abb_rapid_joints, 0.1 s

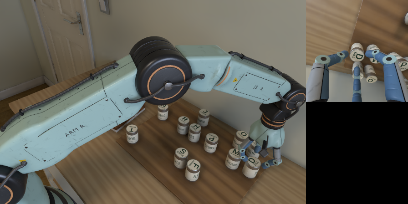R joints 27 53 58 2 65 -107, 585 -301 96, 1 0 -100, 19 98 0, 50, tips 0 -33 147, 29 16 147, -29 17 147. Torso joints 317. Base. Camera 26 -410 678, 54 57 -62, 73 -69 1
MoveAbsJ [27.2,53.0,58.0,2.3,64.8,-107.1], vmax, fine, tool0;
g_MoveTo 49.7;
Set_thumb [0.0,-32.6,147.0];
Set_index [28.6,16.1,146.9];
Set_middle [-28.6,16.7,146.8];
Set_torso [317.4];
Set_base [0.0,0.0,0.0];

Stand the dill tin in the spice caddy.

MoveAbsJ [27.1,53.9,58.7,2.4,63.1,-107.1], vmax, fine, tool0;
g_MoveTo 51.1;
Set_thumb [0.0,-33.1,147.2];
Set_index [29.3,16.4,147.1];
Set_middle [-29.2,16.9,146.8];
